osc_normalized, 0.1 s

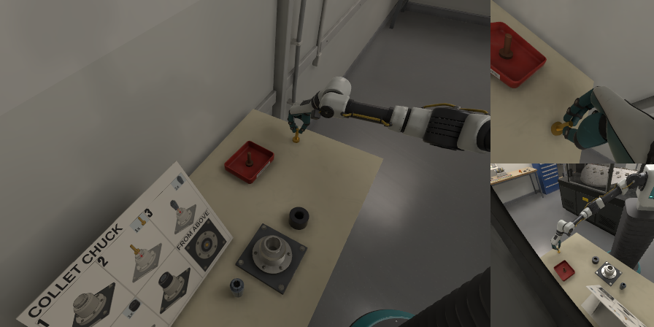R 417 -724 61, 0 0 -100, 81 -58 0, 6, tips 15 34 124, 23 55 125, 6 56 125, -10 40 66, -21 39 59. Base. Camera 606 73 815, 1 -65 -76, -100 3 -3

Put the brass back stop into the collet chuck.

[-0.001, 0.000, 0.018, 0.001, 0.001, 0.007, 1.00, 0.000, 0.000, 0.000, 0.000, 0.000, 0.000, 0.000, 0.000, 0.000, 0.000, 0.000, 0.000, 0.000, 0.000, 0.000, 0.000, 0.000, 0.000]
